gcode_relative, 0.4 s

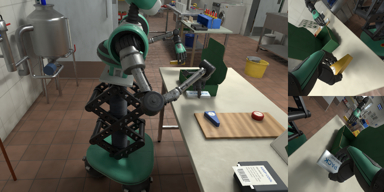R 443 -134 858, 14 1 -99, -6 100 0, 53, tips 16 11 125, 21 79 126, 4 79 125, -13 79 122, -27 75 109. L 397 374 858, 13 4 -99, -16 99 2, 37, tips 16 -21 124, 21 -72 125, 4 -74 125, -13 -75 122, -27 -70 109. Base. Camera 145 -1168 1402, -1 87 -49, 100 2 3

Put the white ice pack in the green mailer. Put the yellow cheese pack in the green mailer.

T1 G91 G1 X7.7 Y24.0 Z36.1 A0.0 B-0.1 C0.5 S39.0
T2 G91 G1 X17.0 Y-65.5 Z32.8 A0.0 B0.0 C0.0 S22.1
